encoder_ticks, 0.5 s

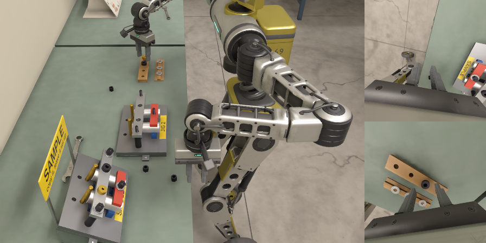R joints 75 81 -94 114 -100 74 -5, 353 -373 61, 0 0 -100, 63 -77 0, 47. L joints 87 112 -86 127 92 -90 -81, 240 450 173, 0 0 -100, 100 -10 0, 26. Torso joints 438. Base. Camera 355 1099 924, -9 -76 -65, -99 12 0
2904,2970,978,3345,912,2889,1993,47,3040,3326,1072,3496,3092,1018,1130,26,438,0,0,2048

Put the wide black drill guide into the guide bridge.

2879,2956,966,3328,891,2856,1996,47,3040,3326,1072,3496,3092,1018,1130,26,438,0,0,2048
